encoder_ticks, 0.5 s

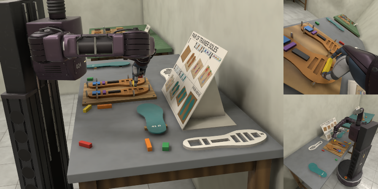R joints 91 1 -104 103 108 -41 -15, 283 189 63, -16 -6 -98, -34 94 0, 31, tips 12 9 104, 12 69 105, 5 38 53, -8 36 47, -18 35 42. Torso joints 607. Base. Camera 628 -1138 502, -22 91 -34, 98 21 -5
3089,2064,865,3222,3272,1577,1876,31,12,9,104,12,69,105,5,38,53,-8,36,47,-18,35,42,607,0,0,2048

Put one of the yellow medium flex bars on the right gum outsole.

3074,2033,834,3182,3273,1574,1860,16,13,24,102,14,54,104,5,37,54,-9,36,47,-18,35,42,609,0,0,2048
